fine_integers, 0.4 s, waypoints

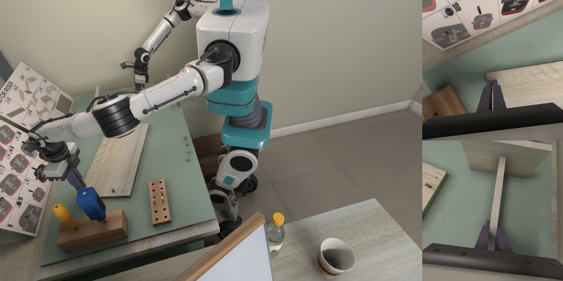R 596 -104 799, 30 17 -94, 50 -87 0, 16. L 505 492 831, 0 0 -100, 25 -97 0, 5. Base. Camera -105 863 1534, 20 -69 -69, -97 -25 -4
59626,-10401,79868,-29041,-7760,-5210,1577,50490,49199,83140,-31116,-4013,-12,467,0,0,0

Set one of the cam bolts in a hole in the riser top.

59617,-10383,79794,-29003,-7733,-5156,0,50328,49187,82221,-31123,-4019,5,10,-15,-5,1
